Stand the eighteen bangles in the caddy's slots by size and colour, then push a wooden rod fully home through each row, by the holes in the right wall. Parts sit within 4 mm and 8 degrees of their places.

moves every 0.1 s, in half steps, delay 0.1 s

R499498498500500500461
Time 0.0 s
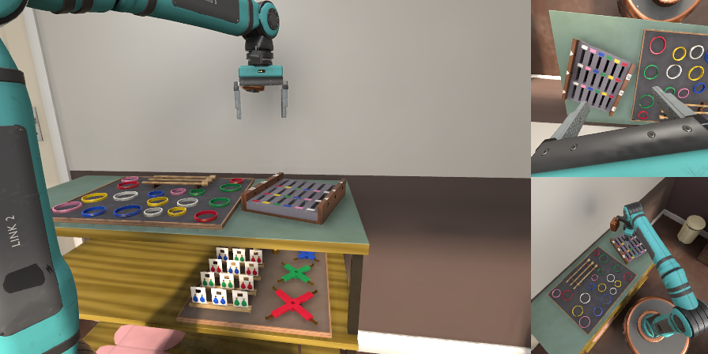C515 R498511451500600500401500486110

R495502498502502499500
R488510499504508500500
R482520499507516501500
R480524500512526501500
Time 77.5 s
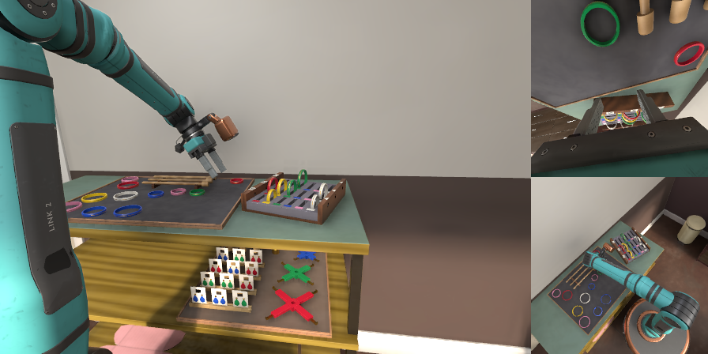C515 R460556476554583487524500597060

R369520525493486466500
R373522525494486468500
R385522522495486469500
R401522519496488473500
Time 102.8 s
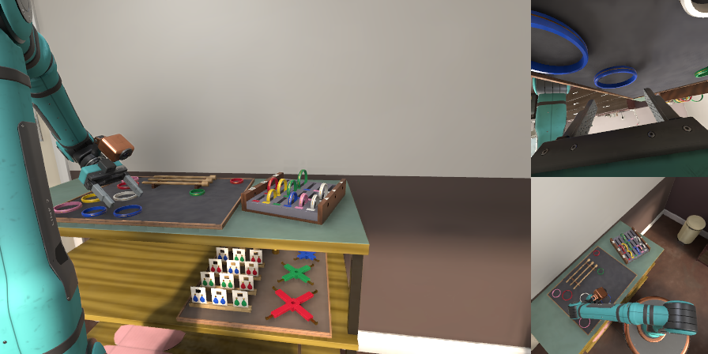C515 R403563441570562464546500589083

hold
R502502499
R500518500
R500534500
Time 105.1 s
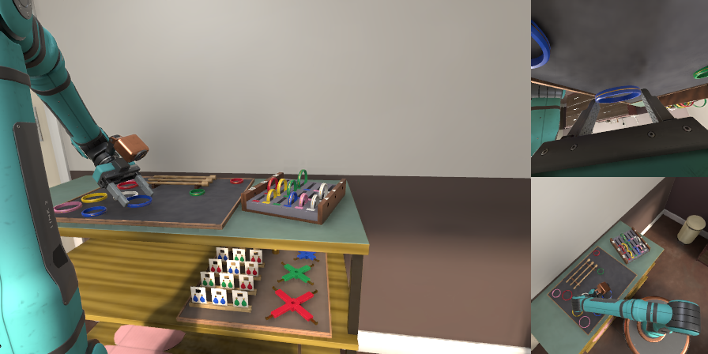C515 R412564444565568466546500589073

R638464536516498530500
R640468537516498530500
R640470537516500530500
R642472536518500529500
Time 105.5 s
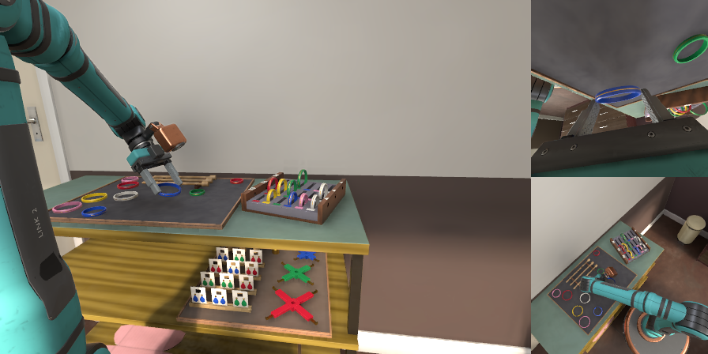C515 R433558449552581472546501589073

R640472537518500529500
R640472537518500529500
R640472537518498529500
R640472537518500529500
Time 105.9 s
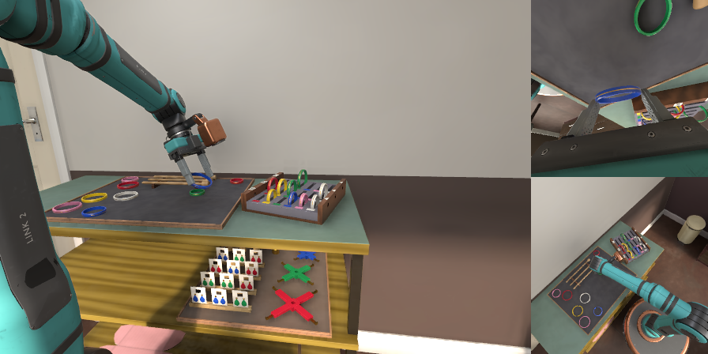C515 R455554455537591480546501589073

R642472536518500529500
R641472539518500529500
R641472539516500530500
R641472539516500530500
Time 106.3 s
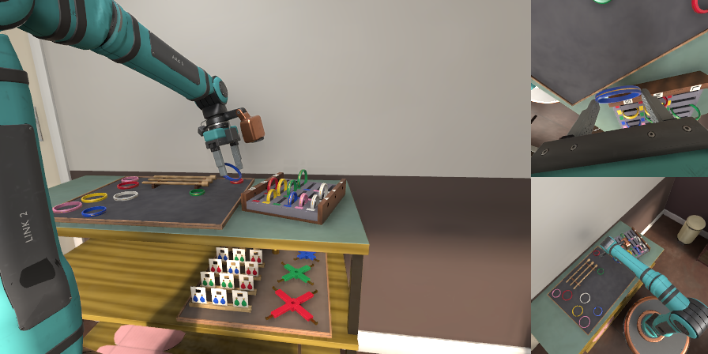C515 R477550461521597488546501589073

R640472537515500528500
R640472537517500527500
R638472536517500527500
R638478536516500530500
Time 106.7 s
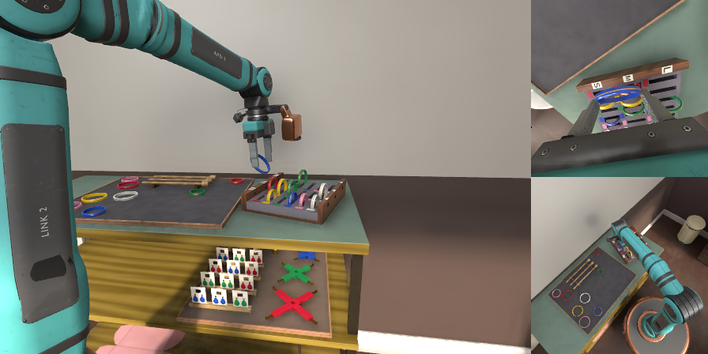C515 R500546467505600497546501589073

R638486536516500530500
R636508537516500530500
R626530535516500530500
R600556527515500528500
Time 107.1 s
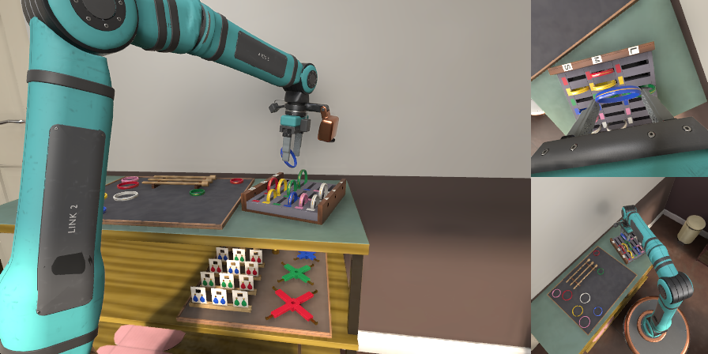C515 R522544473488599506546500589073

R570574518514500525500
R539572508510500517500
R519560502508500512500
R506538499
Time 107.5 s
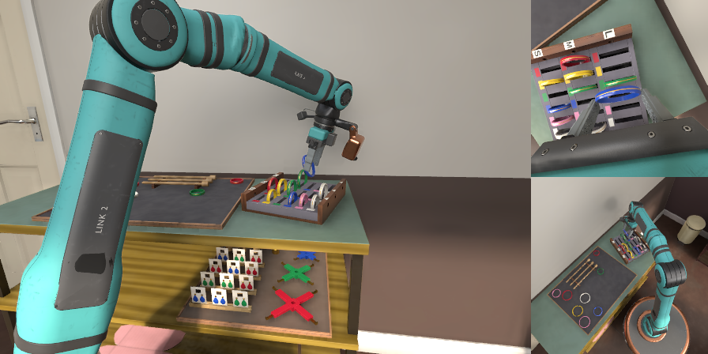C515 R536554476474596513546501589073

hold
hold
hold
hold
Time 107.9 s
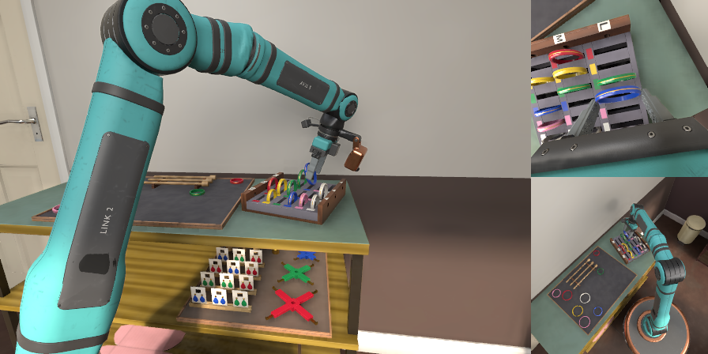C515 R537559476471595515546500589073

hold
hold
R497496499
R495496498
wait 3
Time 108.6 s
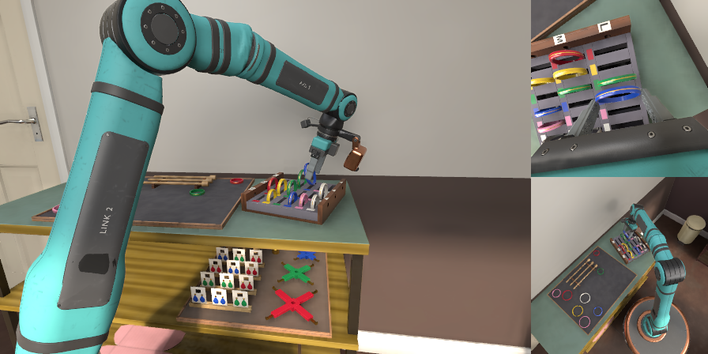C515 R536559476471595515546500589073

hold
R497498499
R496500500
R494502501
R492502502
R492504502
R490504502
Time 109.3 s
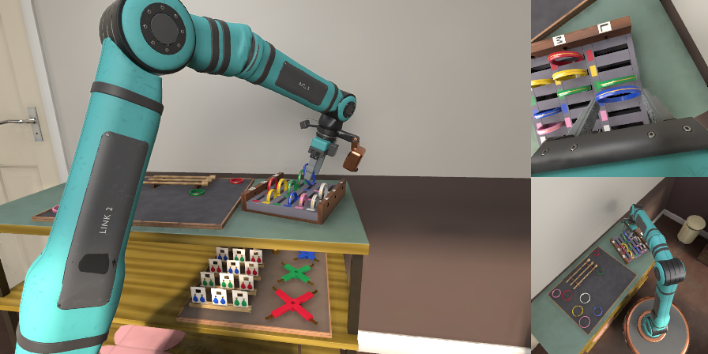C515 R535560477471595515546500589073

R492506502
R496504500
R501504497498500496500
R508502494496500491500
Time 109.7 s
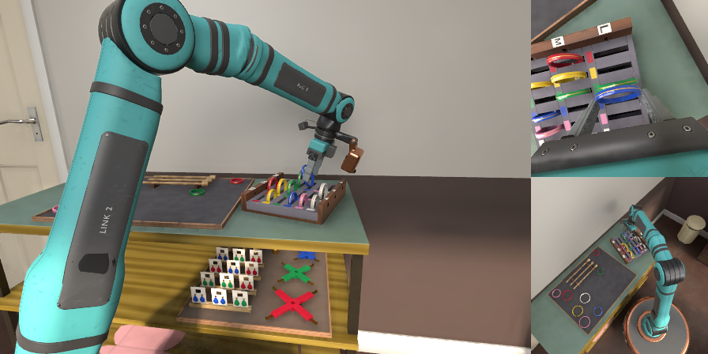C515 R534561477471595515546500589073

R514500491492500484500
R516498488489500476500
R515500489487500471500
R509504491487500471500
